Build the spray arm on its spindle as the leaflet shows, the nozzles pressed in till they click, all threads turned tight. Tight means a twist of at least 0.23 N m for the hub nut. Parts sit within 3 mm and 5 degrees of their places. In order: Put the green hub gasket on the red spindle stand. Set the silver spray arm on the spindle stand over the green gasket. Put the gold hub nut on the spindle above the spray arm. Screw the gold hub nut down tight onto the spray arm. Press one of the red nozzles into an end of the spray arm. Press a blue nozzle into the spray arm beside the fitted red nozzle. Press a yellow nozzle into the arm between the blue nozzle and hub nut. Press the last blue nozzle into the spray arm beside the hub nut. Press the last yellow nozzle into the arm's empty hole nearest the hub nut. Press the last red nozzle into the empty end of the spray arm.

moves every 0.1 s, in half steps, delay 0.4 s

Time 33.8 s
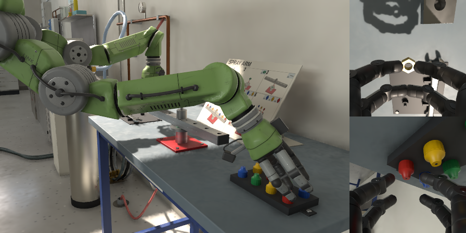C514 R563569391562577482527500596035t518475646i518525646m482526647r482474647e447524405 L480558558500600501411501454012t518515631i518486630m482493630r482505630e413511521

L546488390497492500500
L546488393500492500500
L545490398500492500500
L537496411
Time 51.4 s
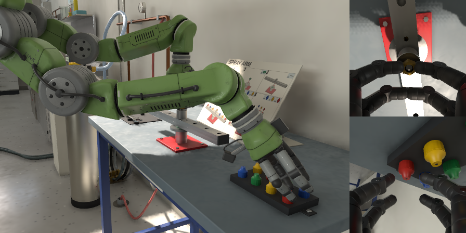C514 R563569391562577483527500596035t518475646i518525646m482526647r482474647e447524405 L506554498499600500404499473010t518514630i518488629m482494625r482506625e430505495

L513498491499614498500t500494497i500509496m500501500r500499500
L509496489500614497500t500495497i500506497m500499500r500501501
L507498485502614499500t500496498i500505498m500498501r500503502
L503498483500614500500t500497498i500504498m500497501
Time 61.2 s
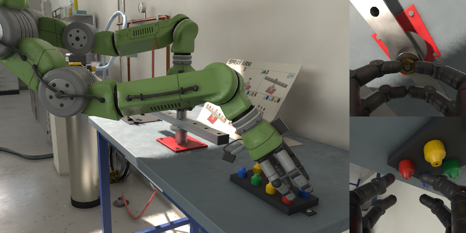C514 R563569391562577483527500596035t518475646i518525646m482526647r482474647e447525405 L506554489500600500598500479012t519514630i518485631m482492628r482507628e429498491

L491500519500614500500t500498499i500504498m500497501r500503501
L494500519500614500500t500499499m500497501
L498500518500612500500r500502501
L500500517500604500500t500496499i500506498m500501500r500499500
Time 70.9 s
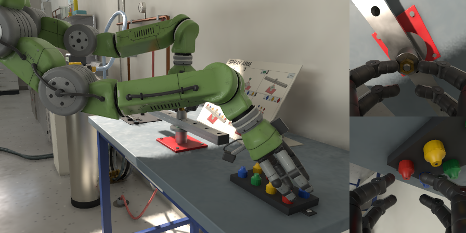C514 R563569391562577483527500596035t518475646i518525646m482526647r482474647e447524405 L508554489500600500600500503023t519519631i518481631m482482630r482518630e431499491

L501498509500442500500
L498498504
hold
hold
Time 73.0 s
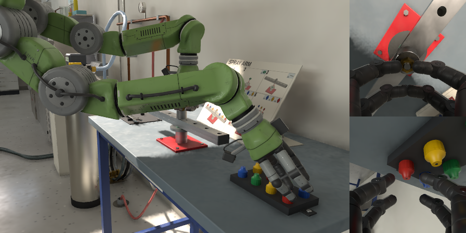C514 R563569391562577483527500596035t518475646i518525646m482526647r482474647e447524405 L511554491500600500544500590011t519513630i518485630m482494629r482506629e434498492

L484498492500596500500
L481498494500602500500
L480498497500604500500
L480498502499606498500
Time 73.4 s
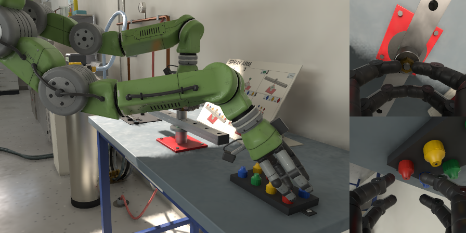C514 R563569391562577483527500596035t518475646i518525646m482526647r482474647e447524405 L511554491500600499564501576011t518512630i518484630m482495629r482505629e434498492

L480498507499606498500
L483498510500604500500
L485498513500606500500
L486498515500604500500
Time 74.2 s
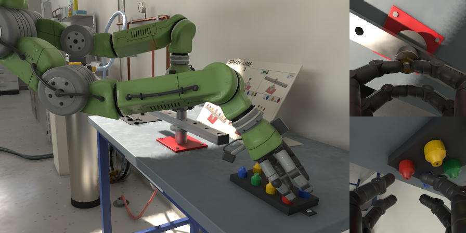C514 R563569391562577483527500596035t518475646i518525646m482526647r482474647e447524405 L504554489500600500578500438011t520512630i518485630m482495629r482505629e427500492

L501498514500552500500
L502498513502548499500
L501498512502544499500
L503498510500538500500
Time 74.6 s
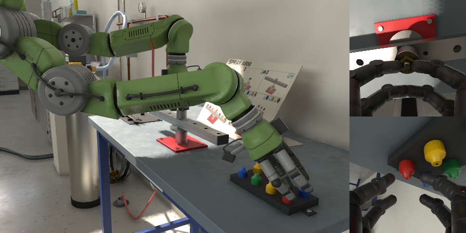C514 R563569391562577483527500596035t518475646i518525646m482526647r482474647e447524405 L502554492500600500528500404011t520512630i518485630m482495629r482505629e426499493

L503498508500522500500
hold
hold
R496508501t500502500i500497500m500497500r500503500 Lt499484488i501524483m500520484r500479484
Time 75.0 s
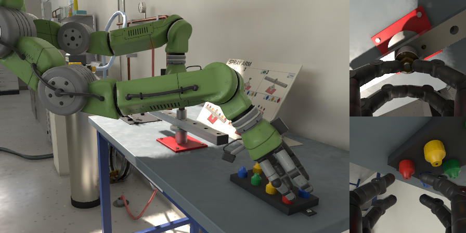C514 R563569391562577483527500596035t518475646i518525646m482526647r482474647e447524405 L502554493500600500492500400012t520513631i518485631m482495629r482505629e425498493

R493516500t500508500i500492500m500491500r500509500 Lt499494497i500509496m500508496r500492496
R494514502t500512500i500488500m500488500r500512500 L502496503t500501500i500500501m500501500r500500501
R497508502t500504499i500494498m500494498r500506498 L502494503t500501500i500499500m500499500r500501500
Rt500514494i500478491m500478491r500522491 L500494503t500502499i500497500m500499499r500501499
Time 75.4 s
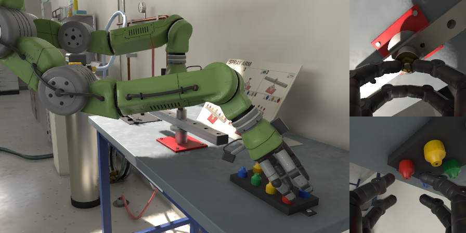C514 R563569391562577483527500596035t518475646i518525646m482526647r482474647e447524405 L502554494500600500483500401012t520513631i518485631m482495629r482505629e425497494

Rt500525486i500463479m500465479r500535479 L495490504t500502500i500497500m500498499r500501499
R497498500t500533481i500456471m500460472r500541472 L493466507t500505500i500494500m500493500r500506500
R497496500m500468477r500532476 L490444517t499510500i500490500m500485501r500515501
R497486500t500533481r500532477 L479450552t499509500m500484501r500516500
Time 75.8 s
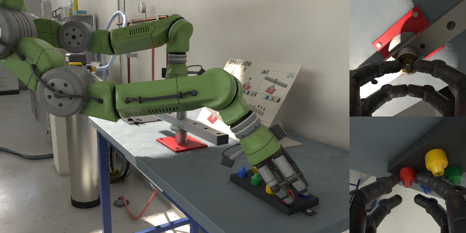C514 R562572391562577482527500596019t518483647i518518647m482516646r482484647e446525405 L503553494500600500482500402014t520515632i518484631m482494630r482507631e426497494

R498474501t500532481i500457471 L464470593498498501500t499505500i500495500r500512501
R495458504 L455488616498492501500i500500499r500506500
R493446510 L455496622500484500500t500500499
R483436532 L453500623501480502500i500501500m500499500
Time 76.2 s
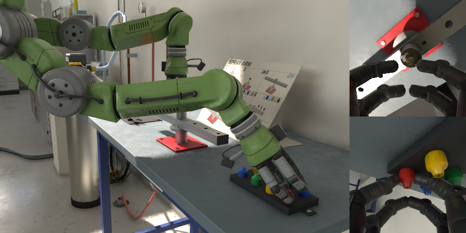C514 R562573391562577483527500596015t518484645i518515645m482505641r482496641e446525405 L502547496500600500482500402025t520520631i518479631m482487630r482513630e425494494

R469434557 L449498621501478502500r500501500
R455446584e491500511 L444498617501476502500e474492546
R444462604e487506517 L440498615500474500500e471488545
R440470612 L436500613500472500500
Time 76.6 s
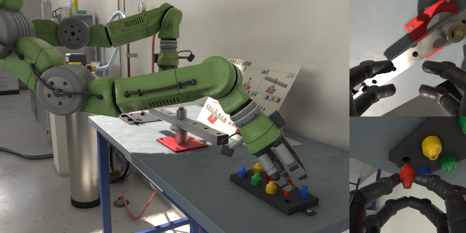C514 R562565392562577483527500596015t518485645i518515645m482505641r482496641e446524405 L494543519501600499488499401035t519525631i518475630m482476630r482524631e419495504

R440474612 L432500611501472502500
R442474611 L427500607501472502500
R442474611 L424498604503472500500
R440476612 L422498601503472500500
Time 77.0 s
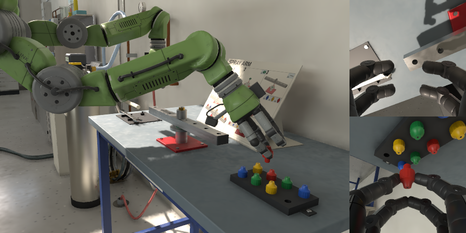C514 R553553408562577483527500596015t518485645i518515645m482505641r482495641e440524410 L483543544500600499506499400034t519525630i518475631m482475630r482525630e413493515

R440476612 L420500597501474502500
R440478612 L418500599501476502500
R442480614 L421498599500480500500
R442480614 L428498592502484499500
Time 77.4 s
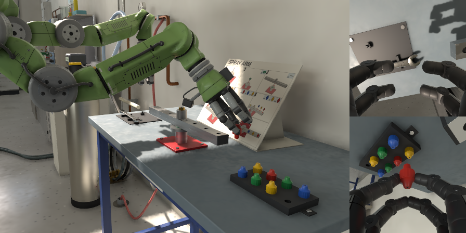C514 R541548432562576482527500596015t518485645i518515645m482505641r482496641e434525416 L468543568500600499528499404034t519525630i518475631m482475630r482525630e406494524

R440482612 L434498580503488500500
R441480609 L449498559501492502500
R441482609 L465498537
R441486609 L483498517
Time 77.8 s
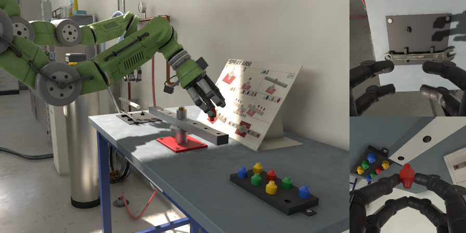C514 R528543457562576482527500596015t518485645i518515645m482505641r482496641e433523423 L451543590500600499544499410034t519525630i518475631m482475630r482525630e400493534

R440492608
R438500606
R437508604
R436516603
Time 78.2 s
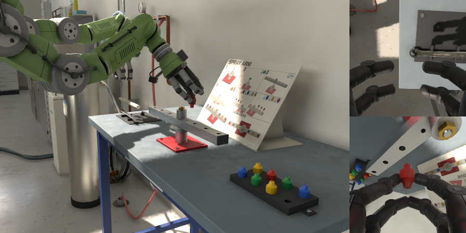C514 R516539482562576482527500596015t518485645i518515645m482505641r482496641e433519435 L440543605500600499550499413034t519525630i518475631m482475630r482525630e397490542

R436522603
R439526601
R442526594
R452522574
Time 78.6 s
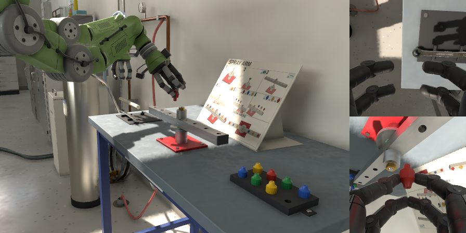C514 R503539506562576482528501596015t518485645i518515645m482505641r482496641e432513450 L439543605500600499550499413034t519525630i518475631m482475630r482525630e397490542

R464520553
R481520528
R494520509
R499514498
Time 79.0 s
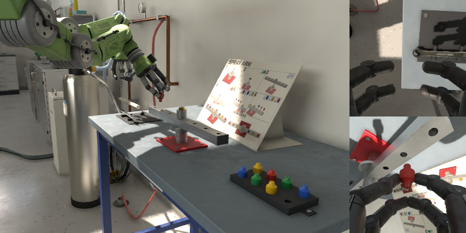C514 R489545528562576481528501596015t518485645i518515645m482505641r482496641e429505466 L439543605500600499550499413034t519525630i518475631m482475630r482525630e397490542

hold
hold
R500498497
hold
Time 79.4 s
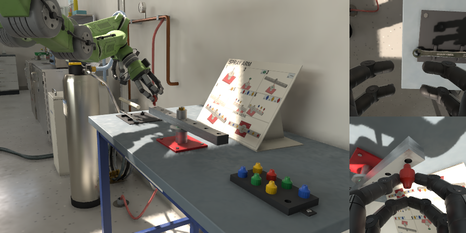C514 R484549536562576482528501596015t518485645i518515645m482505641r482496641e427501472 L439543605500600499550499413034t519525630i518475631m482475630r482525630e397490542

hold
R501498494 L499496496
R503498493 L501496492
hold
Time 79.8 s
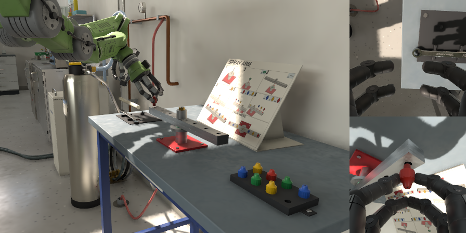C514 R484550536562577482527500596015t518485645i518515645m482505641r482496641e427501472 L439543605500600499550499413034t519525630i518475631m482475630r482525630e397490542

hold
hold
R500502497
R502506499
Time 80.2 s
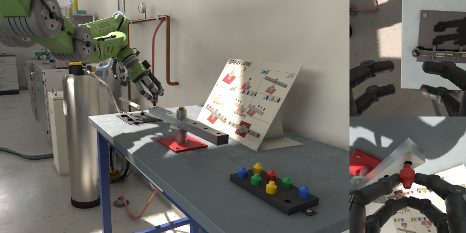C514 R485550536562577482527500596015t518485645i518515645m482505641r482496641e428502472 L440543605500600499550499413034t519525630i518475631m482475630r482525630e397490541

R502508499
R500510497
R499512496
R498514497
R499516496
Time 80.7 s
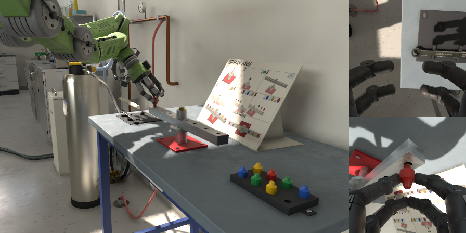C514 R485551536562577482527500596015t518485645i518515645m482505641r482496641e428501472 L440543605500600499550499413034t519525630i518475631m482475630r482525630e397491541

R499516496
R501518494
R501520494
hold
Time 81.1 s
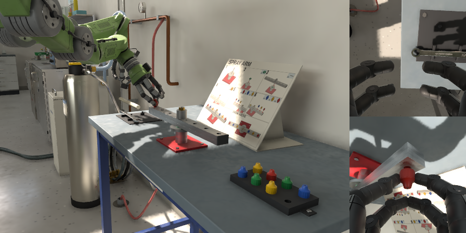C514 R485553536562577482527500596015t518485645i518515645m482505641r482496641e428501472 L440543605500600499550499413034t519525630i518475631m482475630r482525630e397491541

hold
R502504496
R503500498
R504498499
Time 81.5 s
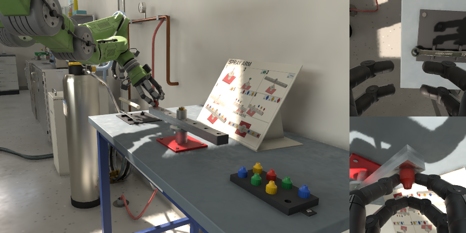C514 R485554536562577483527500596015t518485645i518515645m482505641r482496641e428501472 L440543604500600499550499413034t519525630i518475631m482475630r482525630e397491541

R504496499
hold
hold
hold
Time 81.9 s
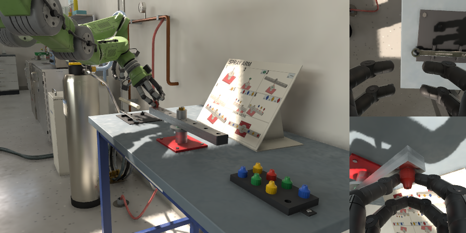C514 R486555537561577482527500596015t518485645i518515645m482505641r482496641e428501473 L440543605500600499550499413034t519525630i518475631m482475630r482525630e397491541

hold
R498496497
R495496494
hold
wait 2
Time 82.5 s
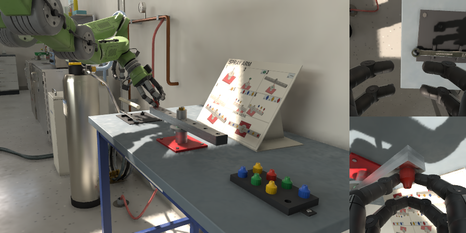C514 R486554537561577482527501596015t518485645i518515645m482505641r482495641e429501473 L440543605500600499550499413034t519525630i518475631m482475630r482525630e397491541

R498498497t500525487i500465481m500475484r500525484
R498500497t500509497i500487496m500491496r500509496
Rt500499500i500500501m500500501r500500501
R499498496t500499500i500501500m500501500r500499500
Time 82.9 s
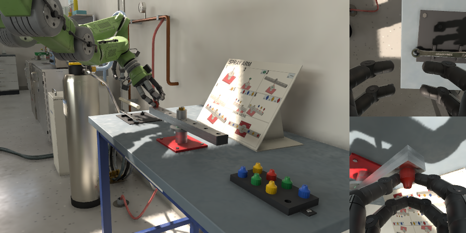C514 R486554536562577482527500596015t518485645i518515645m482505641r482495641e428502472 L440543605500600499550499413034t519525630i518475631m482475630r482525630e397491541

R499496496t500499499i500501499m500501499r500499499
R501490494t500499499i500501499m500501499r500499499
R501466492t500494500i500505500m500508501r500493501
R507446483t500491501i500508500m500513503r500487503
R525450450t500494502i500507501m500514504r500486504
R544470414t500498501i500504501m500511503r500488503
